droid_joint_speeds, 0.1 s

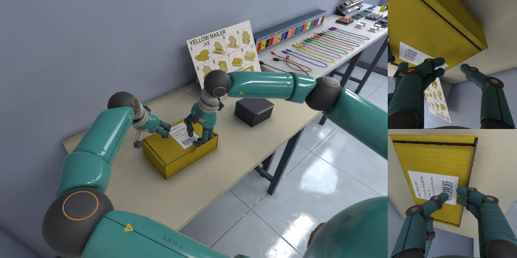R joints 129 24 -73 66 -91 83 52, 591 125 902, 21 17 -96, -93 -28 -25, 16, tips 0 -17 145, 12 16 146, -12 16 147. L joints 129 78 -97 83 -59 54 73, 667 229 909, 34 -42 -84, 70 71 -7, 30, tips 0 24 145, 12 -22 147, -12 -23 146. Torso joints 334. Base. Camera 114 376 1444, 65 -34 -68, -46 -89 0

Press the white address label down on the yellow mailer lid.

[0.07, 0.07, -0.19, 0.32, -0.39, -0.14, 0.17, 0.88, 0.000, 0.000, 0.000, 0.000, 0.000, 0.000, 0.000, 0.000, 0.000, 0.06, 0.27, -0.14, 0.39, -0.28, -0.04, 0.54, 0.76, 0.000, 0.000, 0.000, 0.000, 0.000, 0.000, 0.000, 0.000, 0.000, 0.000, 0.000, 0.000, 0.00]
